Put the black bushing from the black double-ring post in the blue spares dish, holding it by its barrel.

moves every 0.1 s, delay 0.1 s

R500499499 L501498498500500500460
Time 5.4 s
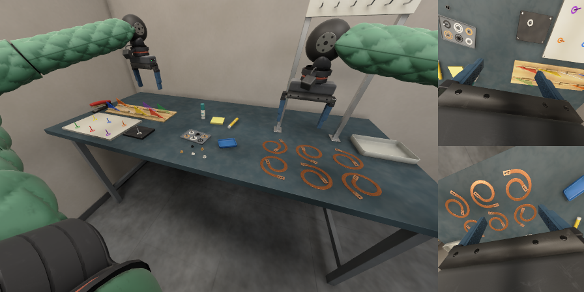C537 R565558357500600500408500540110e664522280 L417550431500600500408500540110e342524333

L505499497500500500460
L512502495500500500460
L524506491500501500460
L536511487500502500460
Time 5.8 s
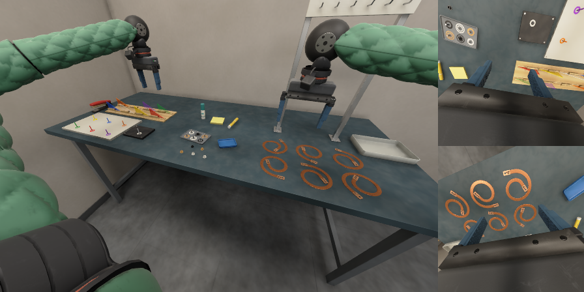C537 R565558357500600500408500540110e664522281 L421551430500600500408500540067e342523333

R501498498 L543515484500502500467e514490513
L546518483e516488514
L547520483500501500500e517495518
L547522483500502500500e518502521
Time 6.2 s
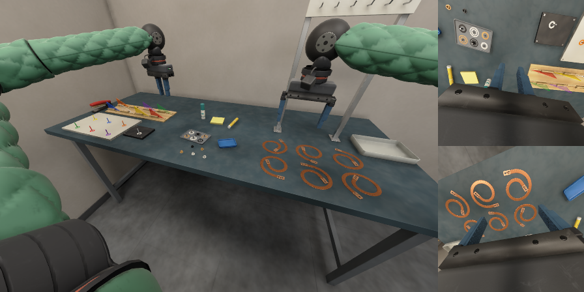C537 R565558357500600500408500540110e664522281 L438558424499600500409500542026e346520337

L546525484e519500521
L543526485500502499500e520496519
L541528485e520495518
L538532485500502499500e521497519
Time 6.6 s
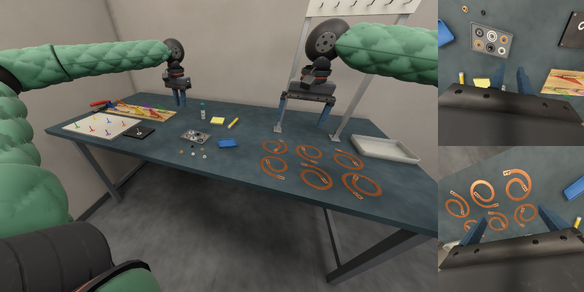C537 R565558357500600500408500540110e663521281 L456569418500600500410500545026e352520344

L534536487e521498519
R500499499 L528539490500501500500
L521539492500501500500e515513518
L513534495e510521516
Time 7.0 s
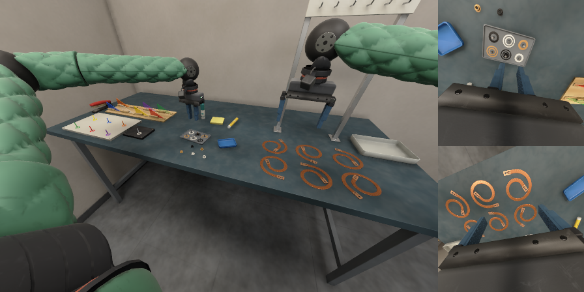C537 R564558357500600500408500540110e663522281 L469585413499600500411499546026e359519350

L506525497
L503517498
L502508498
hold
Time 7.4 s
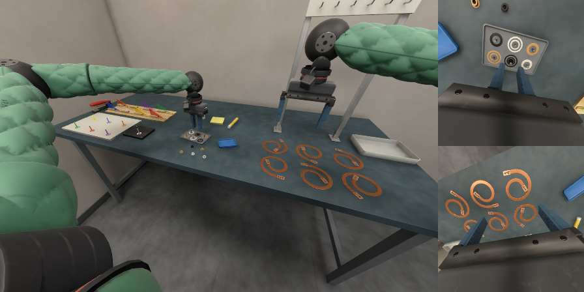C537 R564558357500600500408500540110e663522281 L472595413500600500411500546026e361525353

hold
hold
hold
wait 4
L500497498
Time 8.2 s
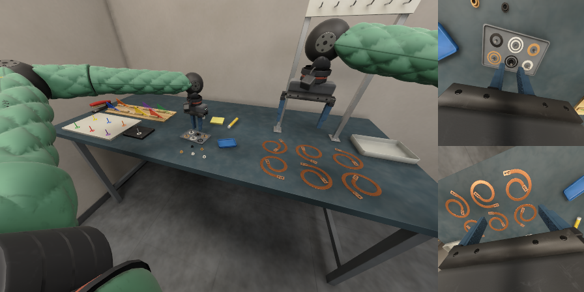C537 R564558357500600500408500540110e663522281 L472595413500600500411500546026e361526354

L500496497
hold
hold
hold
L500503499
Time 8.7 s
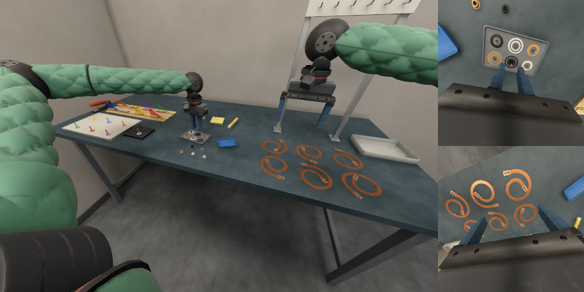C537 R564558357500600500408500540110e663522281 L472595412500600500411500546026e360526354

L500508498
L500512498
L500512498
L500510499
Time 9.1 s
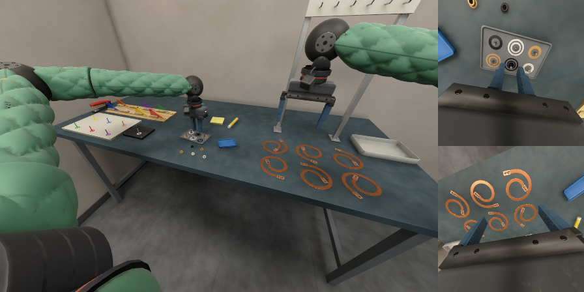C537 R564558357500600500408500540110e663522281 L472599412500600500411500546026e360527354

L500508499
L501504499
L501502499
hold
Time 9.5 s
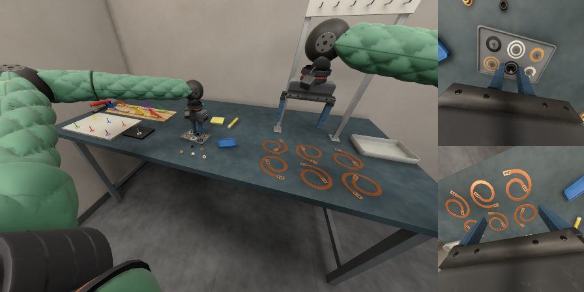C537 R564558357500600500408500540110e663522281 L472603412500600500411500546026e360528354

L500499499
hold
hold
L500498498501500500494
hold
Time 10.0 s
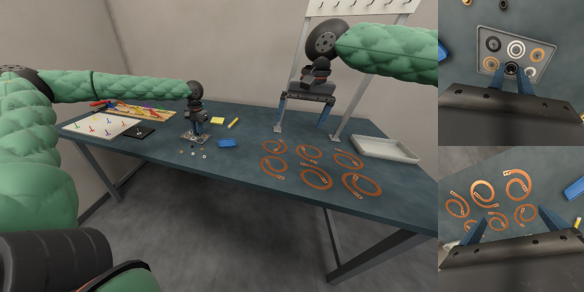C537 R564558357500600500408500540110e663522281 L472603412500600500411500546026e360529354

hold
L501498499500500500494
hold
L501498499500500500495
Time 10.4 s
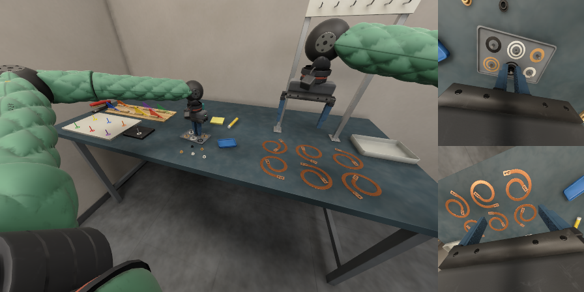C537 R564558357500600500408500540110e663522281 L472603412500600500411500546014e360529354

hold
L500498499500500500497
hold
hold
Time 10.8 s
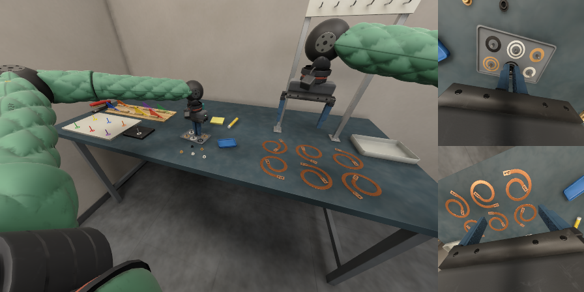C537 R564558357500600500408500540110e663522281 L471603412500600500411500546009e360529354

hold
L501495499
L501491499e505495503
L500487499e505493502
L500484499
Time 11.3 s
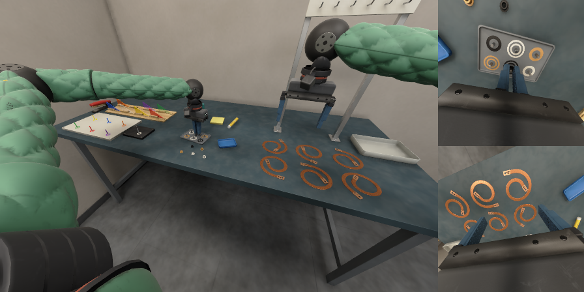C537 R564558357500600500408500540110e663522281 L472601412500600500411500546009e360528354

L500482498
L500482499
L500488499
hold
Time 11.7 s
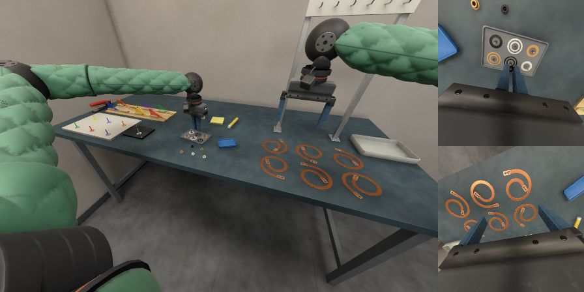C537 R564558357500600500408500540110e663522281 L471595412500600500411500546009e360526353

hold
L508497494500499500500
L518496489500498500500
L532495482500496500500e524489516
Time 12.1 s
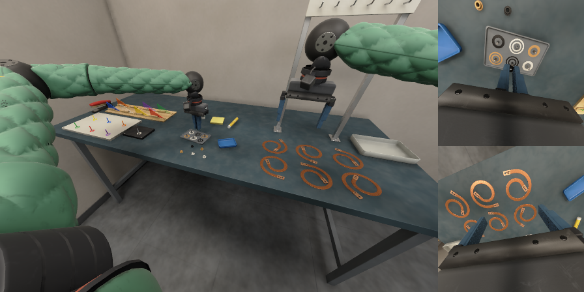C537 R564558357500600500408500540110e663522281 L474594411500600500411500546009e361525353

L541496477500493500500e531485519
L548496473500492500500e537483521
L548499473500492500500e540486522
L545501475500493500500e539488521
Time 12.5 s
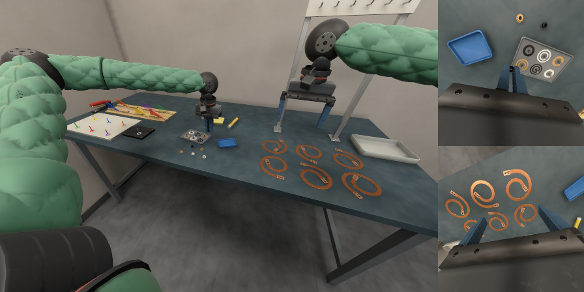C537 R564558357500600500408500540110e663521281 L490593402500600500407500537009e370519359

L539504477500494500500e535493519
L533508481500496499500e531496516
L526512485500497499500
L517515490
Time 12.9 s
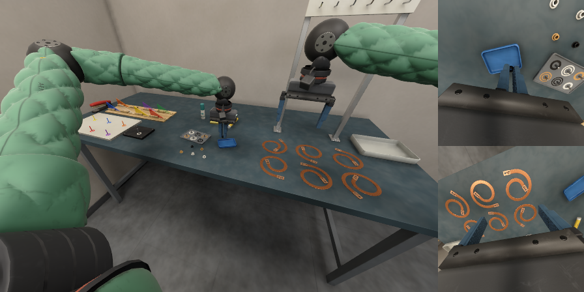C537 R564558357500600500408500540110e663521281 L505596394500600500405500530009e383515366

L509515494
L503512497
L501508498
hold
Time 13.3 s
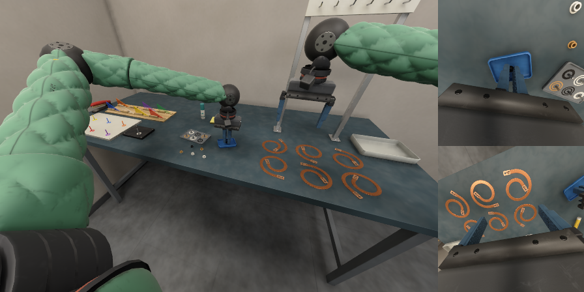C537 R564558357500600500408500540110e663521281 L509602392500600500404500529009e388516369

hold
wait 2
L500499499500500500517
hold
hold
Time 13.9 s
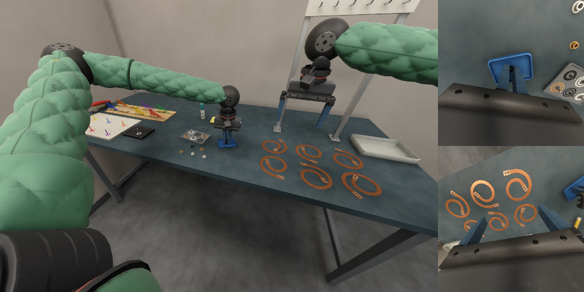C537 R564558357500600500408500540110e663521281 L509603392500600500404500529009e388517369

hold
L501497499
L501491498
L500483498e504494500
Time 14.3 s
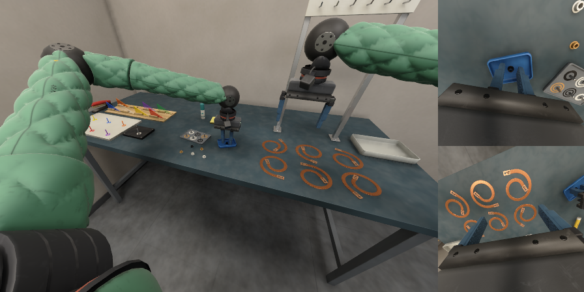C537 R564558357500600500408500540110e663521281 L509603392500600500404500529026e388517369

L499470497e501489497
L499460495e499487495
L497455492e497486493
L496457489e497487493
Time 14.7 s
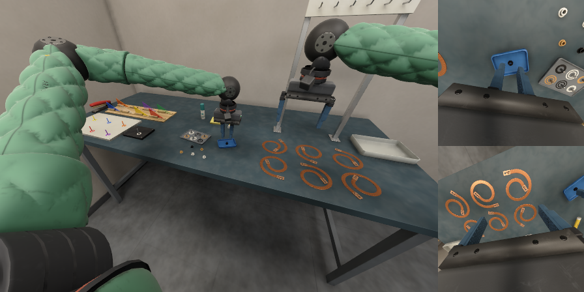C537 R564558357500600500408500540110e663521281 L509593391500600500404500529026e387513367

L496465490
L497478492
L499490495
hold
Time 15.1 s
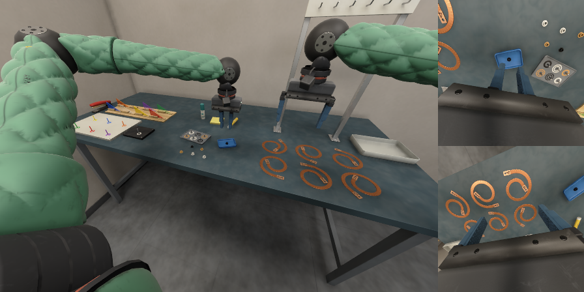C537 R564558357500600500408500540110e663522281 L507579387500600500404500529026e384508364

hold
hold
hold
L500498499
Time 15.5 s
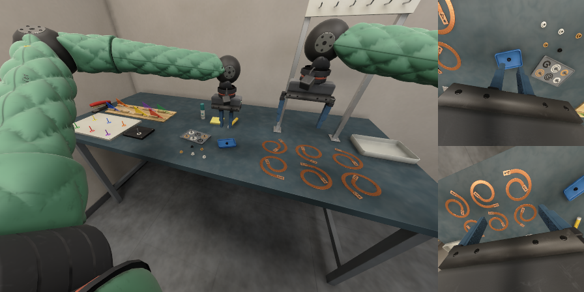C537 R564558357500600500408500540110e663522281 L507578387500600500404500529026e384508363

hold
hold
hold
hold
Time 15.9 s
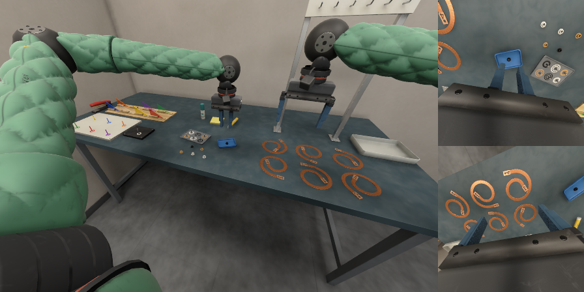C537 R564558357500600500408500540110e663522281 L507578387500600500404500529026e384508363

hold
hold
hold
hold
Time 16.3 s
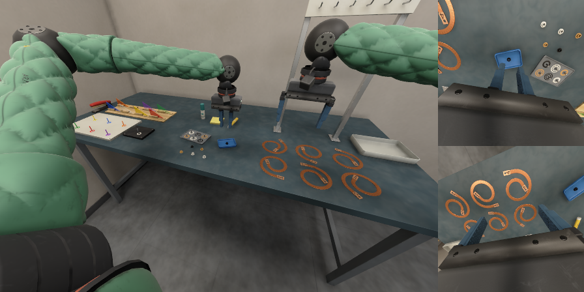C537 R564558357500600500408500540110e663522281 L507578387500600500404500529026e384508363

done
